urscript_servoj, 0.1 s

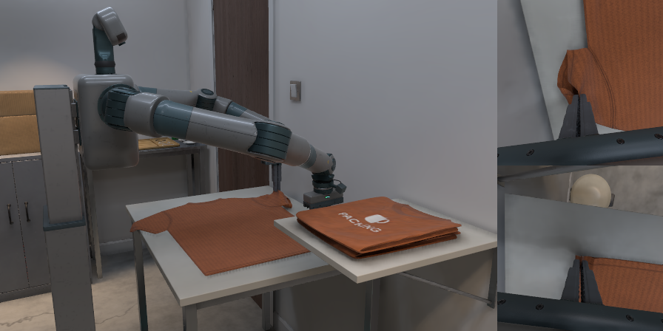R joints 78 45 -100 79 82 -67 -53, 681 -361 833, 6 0 -100, -100 0 -6, 4. L joints 87 14 -114 56 -79 67 -49, 760 134 870, 1 0 -100, -100 1 -1, 3. Torso joints 775. Base. Camera -120 -1531 1411, 40 89 -23, 91 -41 -1
servoj([1.3560, 0.7830, -1.7535, 1.3834, 1.4350, -1.1656, -0.9252]) # right
rq_move(246) # right
servoj([1.5168, 0.2446, -1.9950, 0.9829, -1.3779, 1.1659, -0.8618]) # left
rq_move(250) # left
set_torso([0.775])
set_base([0.000, 0.000, 0.0000])

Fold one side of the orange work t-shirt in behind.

servoj([1.3641, 0.8284, -1.7543, 1.4748, 1.3831, -1.1396, -0.8647]) # right
rq_move(255) # right
servoj([1.5759, 0.3027, -2.0044, 1.1443, -1.4019, 1.1579, -0.7630]) # left
rq_move(244) # left
